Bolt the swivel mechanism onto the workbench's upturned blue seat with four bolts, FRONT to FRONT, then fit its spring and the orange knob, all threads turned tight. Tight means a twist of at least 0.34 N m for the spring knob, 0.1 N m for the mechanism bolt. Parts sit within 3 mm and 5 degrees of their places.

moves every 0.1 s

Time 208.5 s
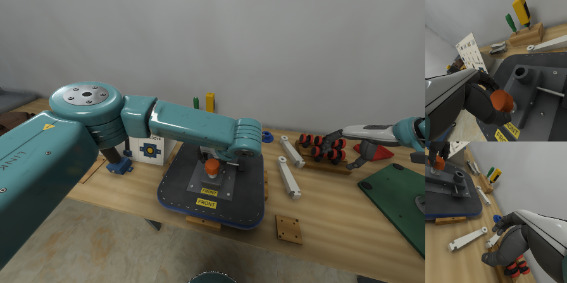C544 R598580317500600500462500592055t515512624i524581626m507582625e639538230 L503598323500600500578500438060t515490624i524414626m506416626e452534301

L500500499500502500500t500490500i500510500m500511500e501493499
L500500500500530500500t500489500i500511500m500512500e482480500
L500500501500548500500t500498500i500511500m500506500
L500501501499555500500t500498500i500499500m500502499
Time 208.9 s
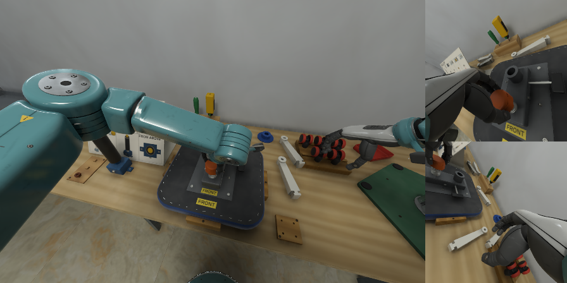C544 R598580317500600500462500592055t515512624i524581626m507582625e639538230 L503598323500600500543501410049t515487625i524424626m506423626e447529301

L500501500499557500500t500492499i500499499m500503498
L500500499500557500500t500487498i499500499m500504498e450494494
L500500500500557500500i499503500
L500500500500557500500i499505500m500507499e457496489
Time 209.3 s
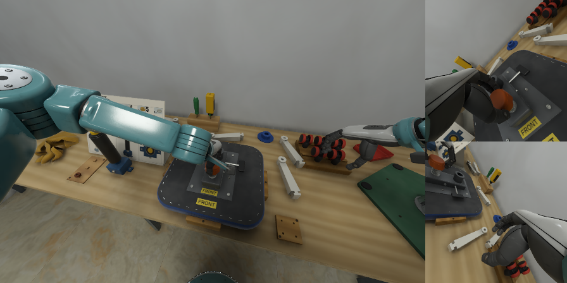C544 R598580317500600500462500592055t515512624i524581626m507582625e639538230 L504598322499600500462500407048t516485624i523422625m506422625e427527299

L500500501499554499500
L500500501499545499500i500505499e478490491
L500500501499537499500
L500500500500534500500
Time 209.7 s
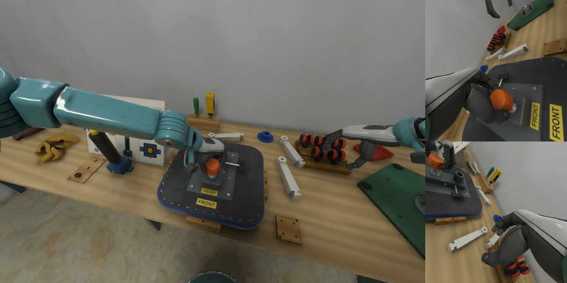C544 R598580317500600500462500592055t515512624i524581626m507582625e639538230 L503598322499600500415499448048t516486624i524423625m506422625e417523296

L500500501500533500500
L500500501500532500500e495521502
L501500501500532500500e495539504
L500500501500534500500e501548505
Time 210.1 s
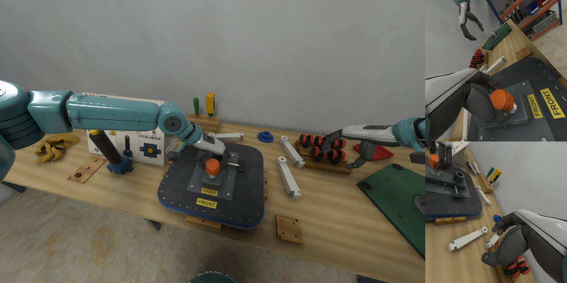C544 R598580317500600500462500592055t515512624i524581626m507582625e639538230 L504598322500600500400500491048t516486624i524423625m506423625e416531296

L500500500500543500500e513550506
L500500500500551500500
L500500500500556500500
L500500500500557501500t497488499
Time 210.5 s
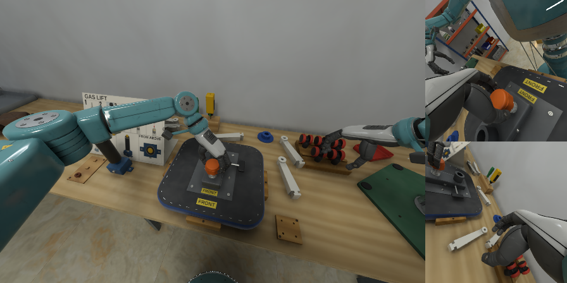C544 R598580317500600500462500592055t515512624i524581626m507582625e639538230 L504599322500600500420500560048t517486624i524423625m506423626e425546300

L500500500500558501500
L500500500500558501500e563493504
L500500500500558501500
L500500500500552501500
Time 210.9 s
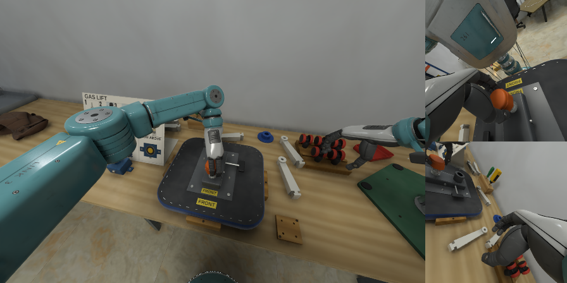C544 R598580317500600500462500592055t515512624i524581626m507582625e639538230 L503598322501600500489500599048t516485624i524422625m506422626e450545301

L500499499500532501500
hold
L500500499500503501500
hold
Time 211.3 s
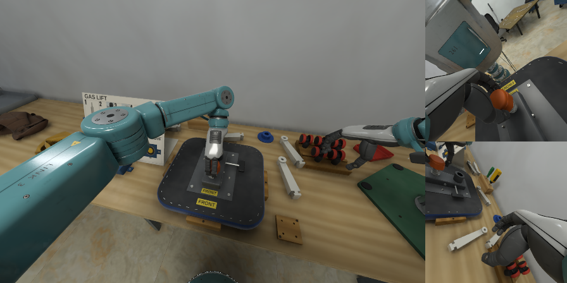C544 R598580317500600500462500592055t515512624i524581626m507582625e639538230 L503598322501600500508500600048t515486624i524423625m506423626e458545300

hold
Lt498489499
L501500500500497501500t499495499i500502500m500503499
L501500500500491501500t501500500i500499500m500499500e494497501
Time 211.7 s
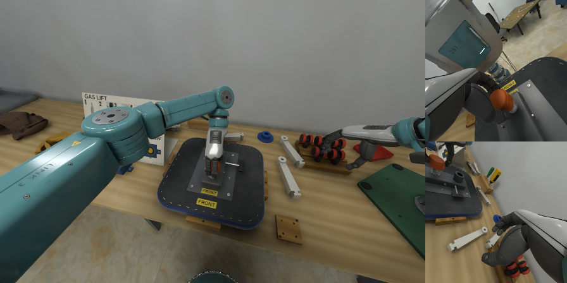C544 R598580317500600500462500592055t515512624i524581626m507582625e639538230 L503598322500600500505500600049t515486624i524422625m506422626e458545300

L501500500501473500500t500501500
L500500500501455500500t500502500i500498500m500498500
L499500500500445500500t500502500i500498500m500498500e441504502
L499499500499443500500t500503500i500497500m500496500
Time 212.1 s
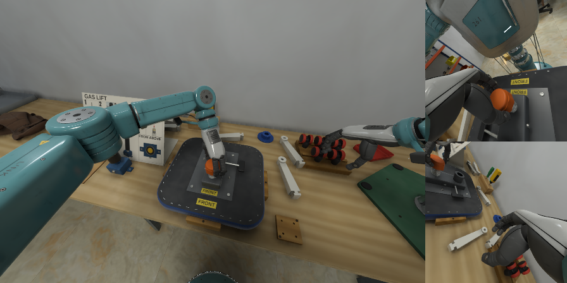C544 R598580317500600500462500592055t515512624i524581626m507582625e639538230 L504599322500600501454499589053t515488624i524420625m506420626e442545302

L500499500499443500500t500505500i500495500m500494500
L500500500500443499500t500503500e445493490
L499500500500446499500t500502500i499497500
L499499500500450499500e466475490
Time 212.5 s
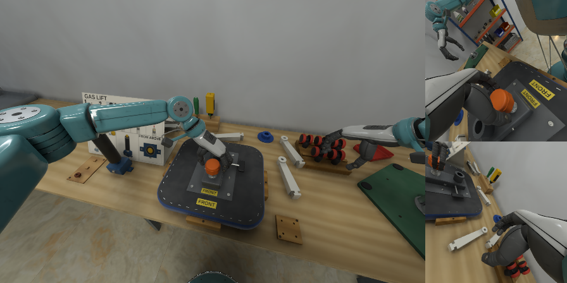C544 R598580317500600500462500592055t515512624i524581626m507582625e639538230 L504598322499600500402499519062t515492624i524415625m506415626e420543298

L500499500500456499500
L500499500500462499500i500499500
L500500500500465499500e497469496
L500500500499466500500
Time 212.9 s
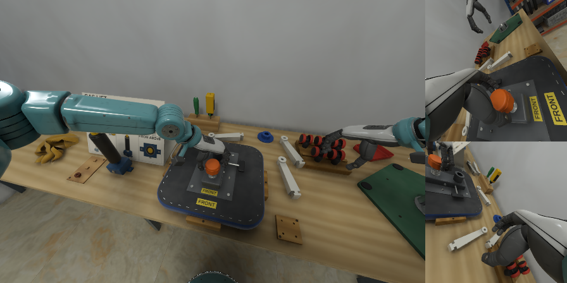C544 R598580317500600500462500592055t515512624i524581626m507582625e639538230 L503598323499600501404499471062t515492624i524415625m506415626e414530296

L500500499499465500500
L500500500500464500500
L500500501501461499500e512504505
L500500502500454499500
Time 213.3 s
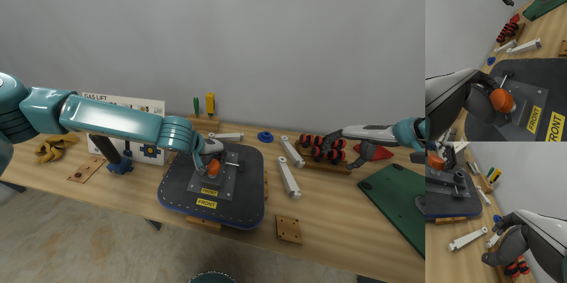C544 R598580317500600500462500592055t515512624i524581626m507582625e639538230 L503598322499600500431499427063t515492624i524415625m506415626e418528297

L501499502500447499500e533505511
L501499501501443500500
L500499500501443500500e551503509
L500500500500443500500
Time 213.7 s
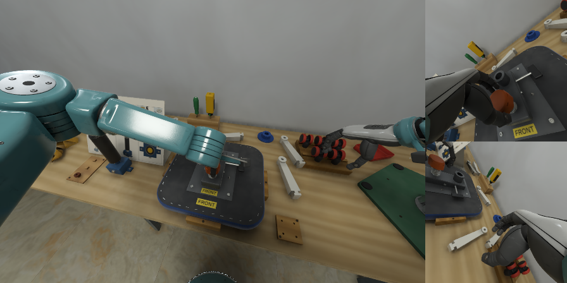C544 R598580316500600500462500592055t515512624i524581626m507582625e639538230 L503598322500600500503500400063t515492624i524415625m506415626e433529301

L499500500500443500500t500497500i500503500m500502500
L499502499499443501500t500496500e546512501
L500501499499449501500t500497500m500503500
L501499499500471501500t500493500i500507500m500507500
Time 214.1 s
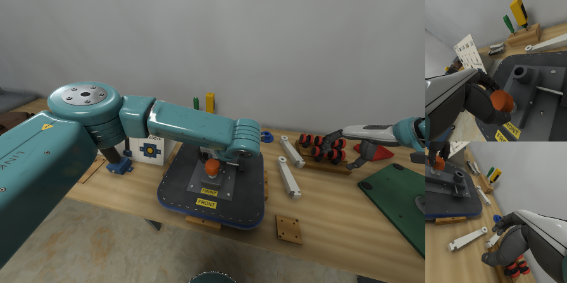C544 R598580317500600500462500592055t515512624i524581626m507582625e639538230 L503598322500600500577500436057t515489624i524417625m506417626e451534301

L500500499500498500500t500489500i500512500m500512500e504494499
L500500500500527500500t500489500i500512500m500512500e484482500
L500500500500547500500t500499500i500499500m500500499
L500501500500556500500t500494499i499499499m500500498
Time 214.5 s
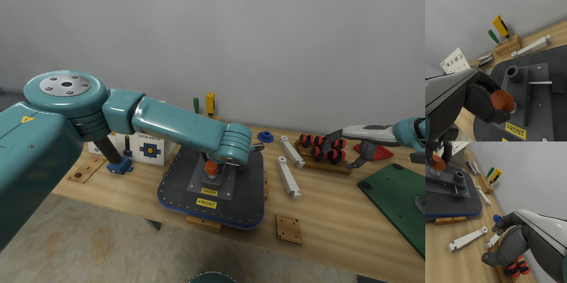C544 R598580317500600500462500592055t515512624i524581626m507582625e639538230 L503598323500600500543500410050t515487625i524422626m506422626e447530301

L500501500500557500500t501489498i499501499m500502498
L500500500500557500500i500503500
L500500501500557500500t500489499i500506500m500506499e451496491
L500500501499557500500
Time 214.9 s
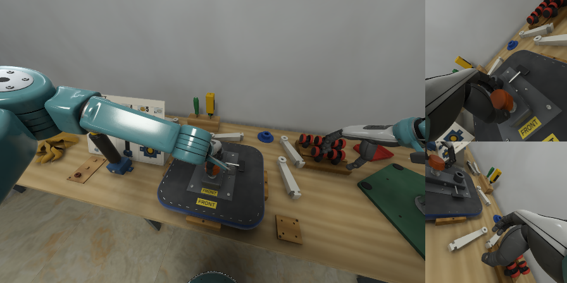C544 R598580317500600500462500592055t515512624i524581626m507582625e639538230 L504598322499600500462500407048t516485624i524422625m506422625e427528299

L500500501499555500500e466494489
L500500500499546499500
L500500500500538499500
L500500501500534499500
